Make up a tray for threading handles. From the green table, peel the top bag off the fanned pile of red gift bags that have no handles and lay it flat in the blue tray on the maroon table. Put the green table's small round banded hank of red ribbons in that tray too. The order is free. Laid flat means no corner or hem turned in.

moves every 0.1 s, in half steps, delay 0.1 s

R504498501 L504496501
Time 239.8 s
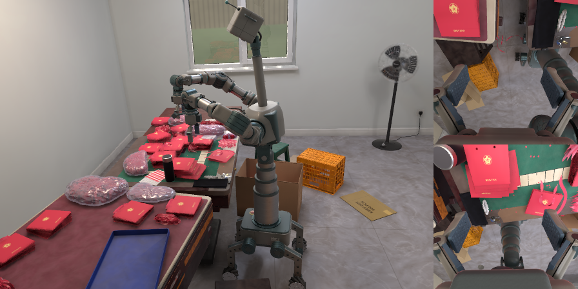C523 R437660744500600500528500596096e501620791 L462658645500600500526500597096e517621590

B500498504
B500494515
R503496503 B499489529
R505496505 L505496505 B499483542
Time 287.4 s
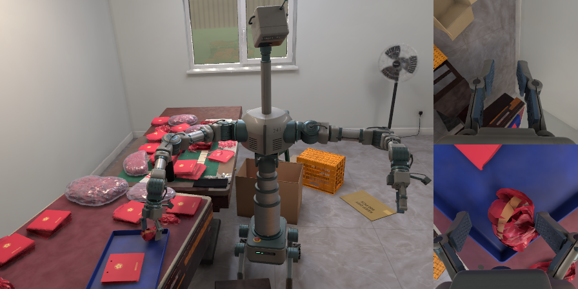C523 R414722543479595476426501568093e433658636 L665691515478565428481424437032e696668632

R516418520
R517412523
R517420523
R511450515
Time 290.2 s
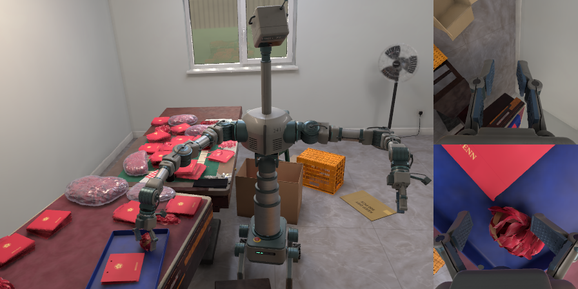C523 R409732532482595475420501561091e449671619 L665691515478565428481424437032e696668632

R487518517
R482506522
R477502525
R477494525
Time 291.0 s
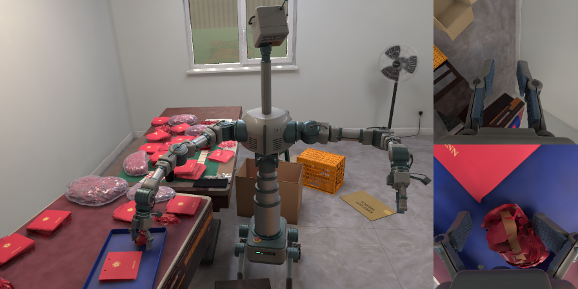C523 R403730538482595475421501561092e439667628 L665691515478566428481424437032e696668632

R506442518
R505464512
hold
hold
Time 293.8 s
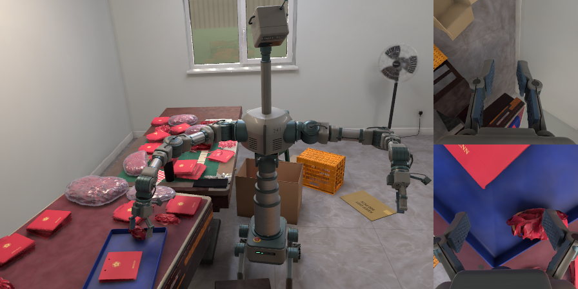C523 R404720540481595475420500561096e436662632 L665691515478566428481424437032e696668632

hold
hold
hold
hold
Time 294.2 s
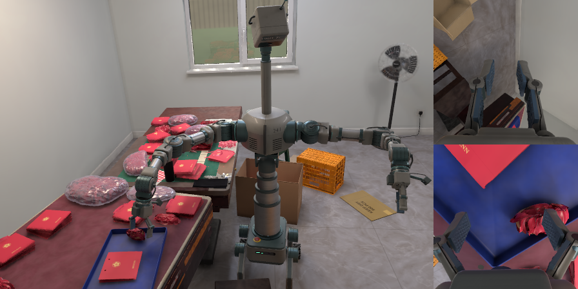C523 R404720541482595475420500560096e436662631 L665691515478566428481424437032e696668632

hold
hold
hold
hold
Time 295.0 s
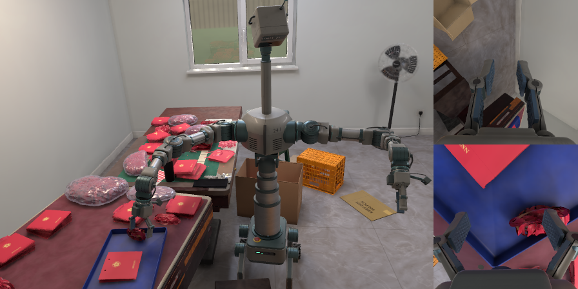C523 R404720541481595476420500560096e437662631 L665691515478566428481424437032e696668632

R511524488486506499500
R523550475474512496500e491522510
R519556482481510495500
R506546493490504498500
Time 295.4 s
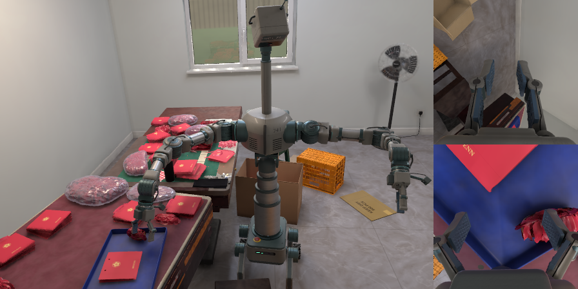C523 R407727537482592466424508564096e435665633 L665691515478565428481424437032e696668632

R496530493
R488516489
R483508485
R482500483
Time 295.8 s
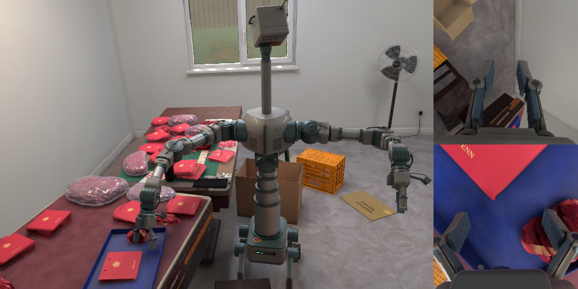C523 R406733534482592465424510564096e439670629 L665691515478566428481424437032e696668632

R484480488
R489464493
R493450496
R496450499
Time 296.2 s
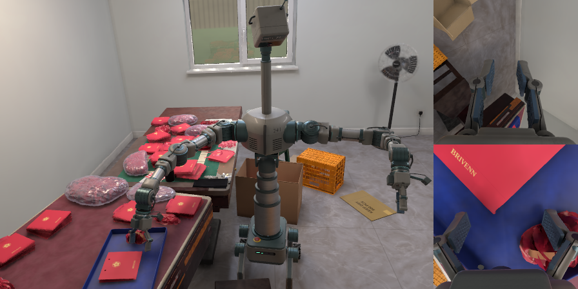C523 R403728531482592464424510564096e443669624 L665691515478566428481424437032e696668632

R498468501
hold
R501498504
hold
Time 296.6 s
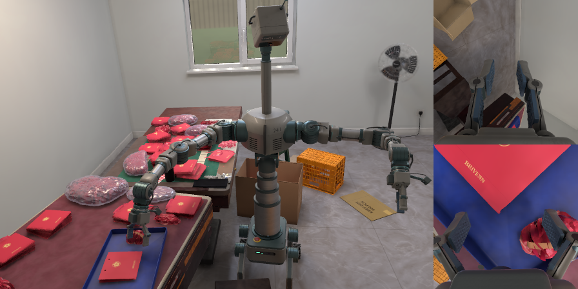C523 R403723530482592464424510564096e444667623 L665691515478566428481424437032e696668632

hold
hold
hold
hold
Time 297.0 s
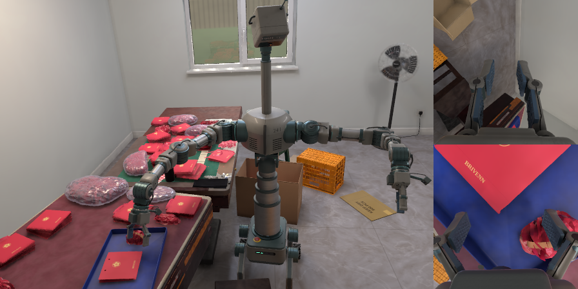C523 R403723530482592464424510564096e444667623 L665691515478566428481424437032e696668632

hold
hold
hold
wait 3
R507466514
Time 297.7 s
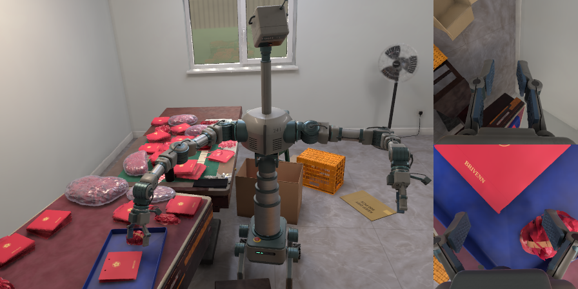C523 R403723530482592464424510564096e444667623 L665691515478566428481424437032e696668632

R515434522
R523418532
R530420538
R535420544
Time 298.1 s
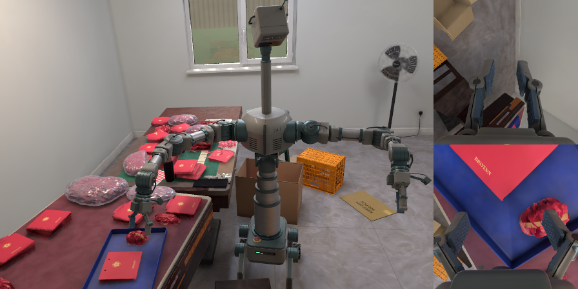C523 R407708536481591464424510565096e435657634 L665691516478565428481424437032e696668632

R539418549
R543416552e479454550
R539424549
R525452533500500498500
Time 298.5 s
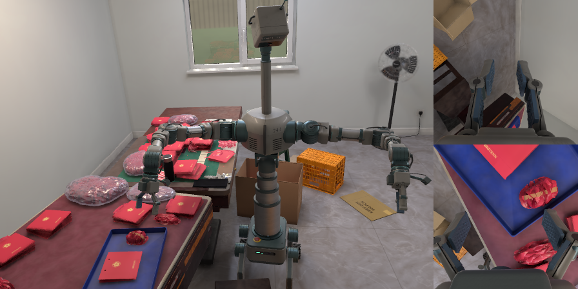C523 R416691546481591464424510565096e429647646 L665691516478565428481424437032e696668632

hold
hold
R498498501
hold
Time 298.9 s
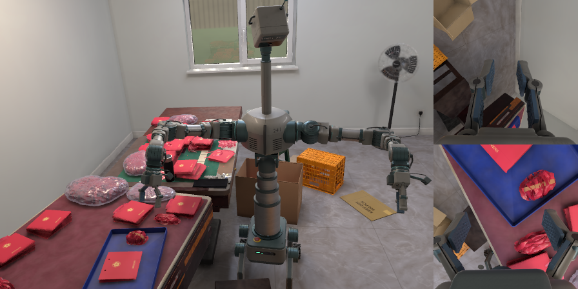C523 R417690547482592464424510565096e428646647 L665691515478566428481424437032e696669632

hold
hold
R498498501
hold
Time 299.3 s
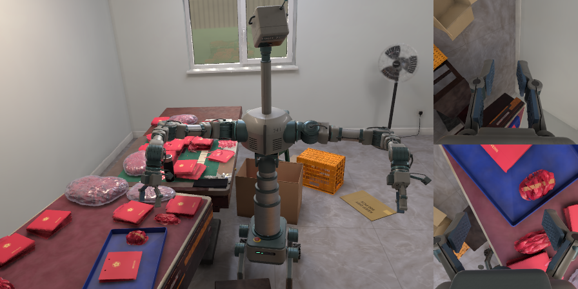C523 R417689547482592464424510565096e428646647 L665691515478565428481424437032e696669632

hold
hold
hold
hold
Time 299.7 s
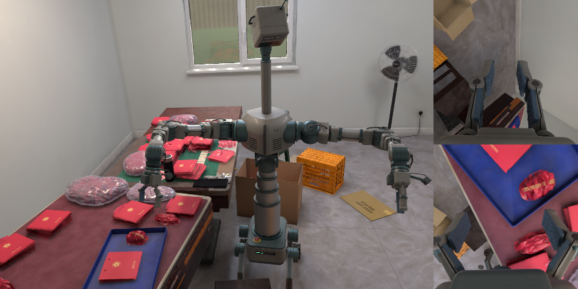C523 R417689547482592464424510565096e428646647 L665691515478566428481424437032e696669632

hold
hold
hold
hold
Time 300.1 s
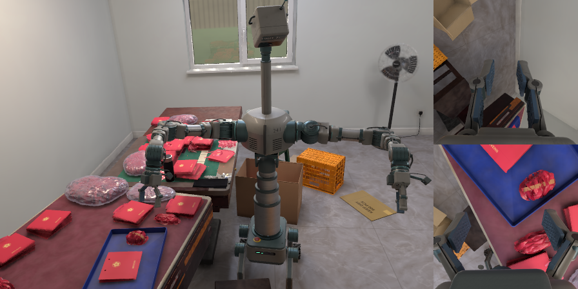C523 R417689547482592464424510565096e428646647 L665691515478566428481424437032e696669632

done
